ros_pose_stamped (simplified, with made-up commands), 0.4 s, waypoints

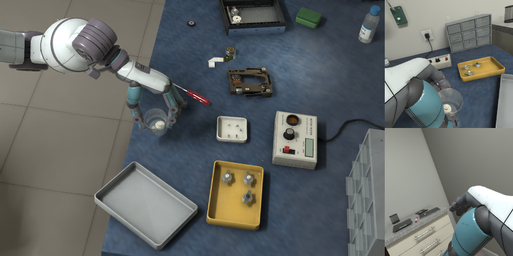R 638 -98 267, 13 87 -48, 93 5 35, 119, tips 21 -14 152, 30 130 154, 6 130 155. L 337 720 90, 37 5 -93, -30 -94 -17, 45, tips 22 -23 153, 30 -89 155, 5 -89 154. Camera 1332 346 1296, -59 28 -76, 36 93 7
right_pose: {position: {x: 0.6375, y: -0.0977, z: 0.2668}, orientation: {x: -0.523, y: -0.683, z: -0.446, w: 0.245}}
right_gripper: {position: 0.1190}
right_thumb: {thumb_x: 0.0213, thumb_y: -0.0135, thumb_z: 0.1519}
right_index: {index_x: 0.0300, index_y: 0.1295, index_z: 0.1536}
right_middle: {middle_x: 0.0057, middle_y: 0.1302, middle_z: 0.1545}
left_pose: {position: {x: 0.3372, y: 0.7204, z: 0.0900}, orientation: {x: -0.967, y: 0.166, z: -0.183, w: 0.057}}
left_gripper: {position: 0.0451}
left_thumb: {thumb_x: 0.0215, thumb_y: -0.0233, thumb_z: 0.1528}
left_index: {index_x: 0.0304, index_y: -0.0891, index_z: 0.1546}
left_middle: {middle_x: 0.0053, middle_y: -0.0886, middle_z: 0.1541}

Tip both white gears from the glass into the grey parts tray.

right_pose: {position: {x: 0.6374, y: -0.0981, z: 0.2669}, orientation: {x: -0.523, y: -0.683, z: -0.446, w: 0.245}}
left_pose: {position: {x: 0.3702, y: 0.7051, z: 0.0875}, orientation: {x: -0.963, y: 0.240, z: -0.060, w: 0.111}}
left_gripper: {position: 0.0301}
left_thumb: {thumb_x: 0.0230, thumb_y: -0.0427, thumb_z: 0.1491}
left_index: {index_x: 0.0297, index_y: -0.0755, index_z: 0.1517}
left_middle: {middle_x: 0.0057, middle_y: -0.0825, middle_z: 0.1523}
